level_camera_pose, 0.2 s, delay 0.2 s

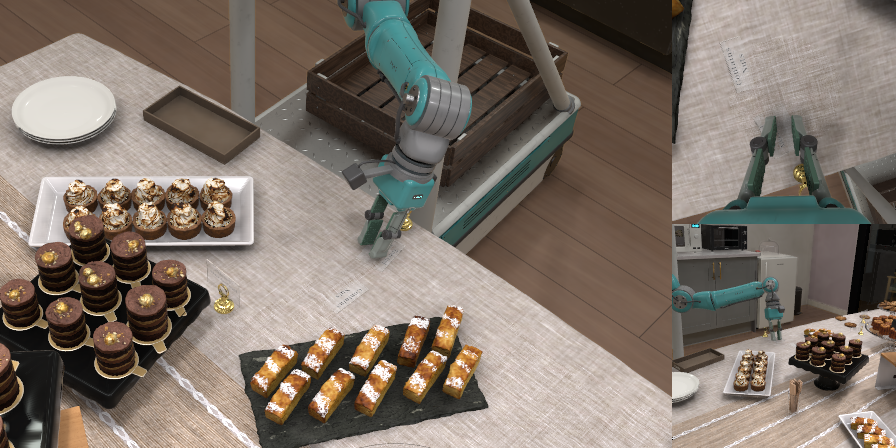R 112 1059 1037, -30 94 -18, -52 0 85, 19. Camera 1828, 4 70 71, 100 -5 0
R528765509470594482448500585019

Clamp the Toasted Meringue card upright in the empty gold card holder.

R520765515478593471420500560019
